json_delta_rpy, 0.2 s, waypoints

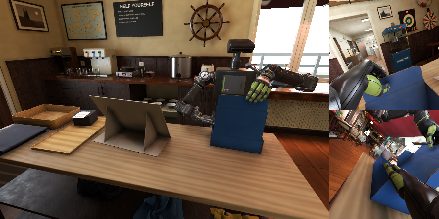R 514 -90 18, 10 48 -87, 17 86 49, 30, tips 57 104 75, 27 143 96, 4 153 102, -17 145 98, -40 122 85. L 645 26 285, 41 -44 -80, -89 1 -46, 12, tips 15 -33 125, 21 -60 125, 4 -61 126, -13 -62 121, -28 -64 109. Base. Camera 1460 -116 518, -89 -29 -36, -30 95 -1

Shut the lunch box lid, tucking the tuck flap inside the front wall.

{"right": {"position": {"x": 0.0, "y": -0.3, "z": -7.5}, "rotation": {"roll": 0.1, "pitch": -0.1, "yaw": 0.1}, "thumb": {"thumb_x": 0.6, "thumb_y": 0.1, "thumb_z": 0.3}, "index": {"index_x": 0.1, "index_y": 0.0, "index_z": 0.0}, "middle": {"middle_x": 0.1, "middle_y": -0.2, "middle_z": -0.1}, "ring": {"ring_x": -0.1, "ring_y": 0.5, "ring_z": -0.5}, "little": {"little_x": -0.1, "little_y": 0.0, "little_z": 0.0}}, "left": {"position": {"x": 0.7, "y": -0.1, "z": -0.5}, "grip": 0.04, "thumb": {"thumb_x": 0.0, "thumb_y": -4.8, "thumb_z": 0.0}, "index": {"index_x": 0.0, "index_y": 4.9, "index_z": 0.0}, "middle": {"middle_x": 0.0, "middle_y": 5.9, "middle_z": 0.0}, "ring": {"ring_x": 0.0, "ring_y": 4.4, "ring_z": 0.0}, "little": {"little_x": 0.0, "little_y": 4.4, "little_z": 0.0}}}
